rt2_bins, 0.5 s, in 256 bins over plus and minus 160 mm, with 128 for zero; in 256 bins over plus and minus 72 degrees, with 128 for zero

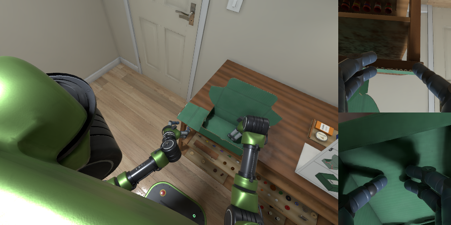R 561 -67 819, 0 17 -98, -99 17 3, 24, tips 0 -19 143, 12 23 144, -12 20 146. L 453 187 804, 79 -12 -60, 14 99 0, 49, tips 0 34 145, 12 -33 147, -12 -32 147. Base. Head 33 57. Camera 86 38 1550, 46 29 -84, 54 -84 0

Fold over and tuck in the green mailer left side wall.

0 128 128 128 128 128 128 209 128 128 128 128 128 128 128 128 128 167 127 109 128 127 130 155 128 128 128 128 128 128 128 128 128 128 128 128 128 128
